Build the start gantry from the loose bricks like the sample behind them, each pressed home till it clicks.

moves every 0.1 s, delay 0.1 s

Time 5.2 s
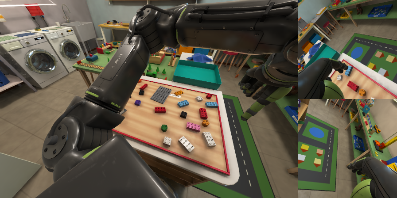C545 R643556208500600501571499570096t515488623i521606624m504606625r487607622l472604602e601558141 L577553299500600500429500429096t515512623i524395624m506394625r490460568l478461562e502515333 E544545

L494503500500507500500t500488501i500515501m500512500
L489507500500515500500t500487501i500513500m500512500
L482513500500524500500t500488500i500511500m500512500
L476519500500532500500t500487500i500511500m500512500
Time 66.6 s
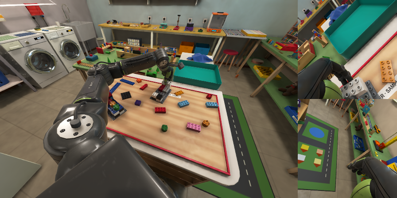C545 R643556207500600501571499570096t515488623i521606624m504606625r487607622l472604602e601559140 L534598393499600499448499415026t515475624i524435626m507434625r490458556l478458551e449560350 E544545

L498508503
L500504500
hold
hold
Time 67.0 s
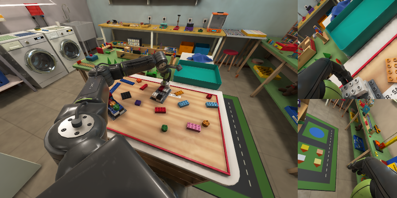C545 R643556207500600501571499570096t515488623i521606624m504606625r487607622l472604602e601559140 L533603396499600499450498413026t515475624i524435626m507434625r490458556l478458551e449562349 E544545

hold
hold
L500502499501499499500
L500504498
L499504498501500500500
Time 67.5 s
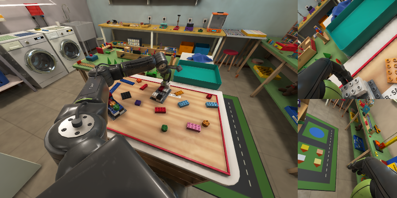C545 R643556207500600501571499570096t515488623i521606624m504606625r487607622l472604602e601559140 L533603395500600500451500413026t515475624i524435626m507434625r490458556l478458551e449562349 E544545

L499503499
L500505500
L500506500
L499505500
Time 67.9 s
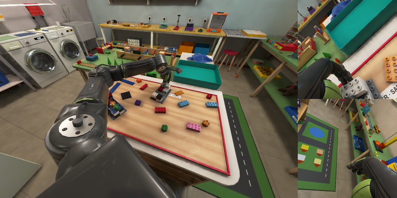C545 R643556208500600501571499570096t515488623i521606624m504606625r487607622l472604602e601559140 L533605395500600501451500413026t515476624i524435626m507435625r490458556l478458551e449563349 E544545

hold
hold
L498512499499500501500t505467488i497518494m499515494r500499500
L497518499498500502500t505464486i497519493m499516493
L495522498i497520493
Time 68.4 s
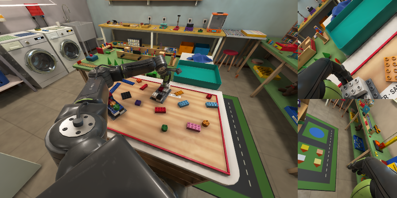C545 R643556208500600501571499570096t515488623i521606624m504606625r487607622l472604602e601559141 L533606395500600501451501413025t515475624i524435626m507434625r490457556l478458551e448563350 E544545

L495524498498499503500t504464486
L495525498
L495525498497500503500
hold
